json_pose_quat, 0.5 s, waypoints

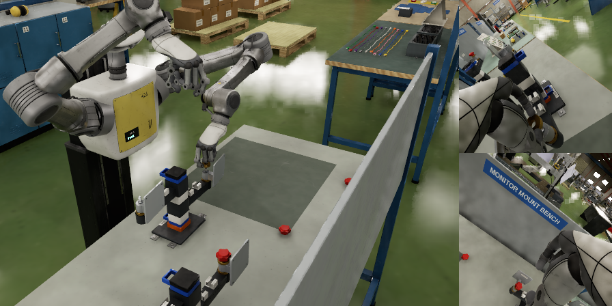R 564 -277 534, 0 -1 -100, 100 0 0, 22, tips 15 24 122, 17 78 123, 7 47 80, -11 43 71. L 442 -15 156, -1 0 -100, -3 100 0, 11, tips 17 -36 122, 18 -77 123, 7 -49 67, -11 -47 60. Base. Camera 1164 -1092 940, -44 75 -50, 86 51 1
{"right": {"position": [0.564, -0.277, 0.534], "rotation": [0.003, 0.706, 0.708, -0.001], "gripper": 0.022, "thumb": [0.015, 0.024, 0.122], "index": [0.017, 0.078, 0.123], "middle": [0.007, 0.047, 0.080], "ring": [-0.011, 0.043, 0.071]}, "left": {"position": [0.442, -0.015, 0.156], "rotation": [0.006, 0.014, -1.000, 0.002], "gripper": 0.011, "thumb": [0.017, -0.036, 0.122], "index": [0.018, -0.077, 0.123], "middle": [0.007, -0.049, 0.067], "ring": [-0.011, -0.047, 0.060]}, "base": [0.000, 0.000, 0.000]}

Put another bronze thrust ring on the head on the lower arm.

{"right": {"position": [0.563, -0.277, 0.535], "rotation": [0.004, 0.706, 0.708, -0.001], "thumb": [0.016, 0.024, 0.122], "ring": [-0.011, 0.043, 0.070]}, "left": {"position": [0.443, -0.016, 0.140], "gripper": 0.000, "thumb": [0.019, -0.071, 0.101], "index": [0.027, -0.032, 0.094]}}
